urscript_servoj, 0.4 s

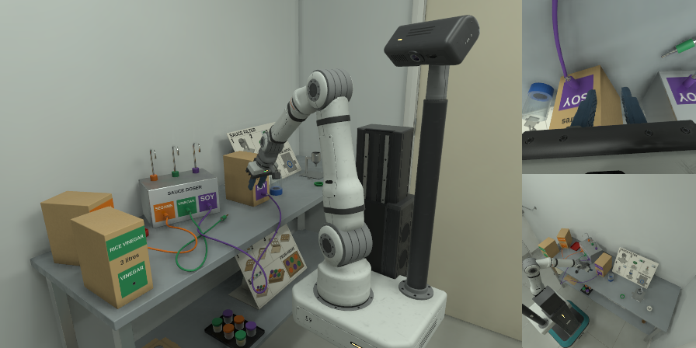R joints 110 6 121 12 21 -18, -100 -491 931, -11 -52 -85, 98 -21 0, 34. Torso joints 350. Base. Camera 823 435 1370, -69 -67 -29, -69 73 -4
servoj([1.9187, 0.1093, 2.1107, 0.2098, 0.3705, -0.3088])
rq_move(175)
set_torso([0.350])
set_base([0.000, 0.000, 0.0000])

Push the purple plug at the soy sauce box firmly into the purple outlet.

servoj([2.0664, 0.1733, 2.0451, 0.5313, 0.4628, -0.8594])
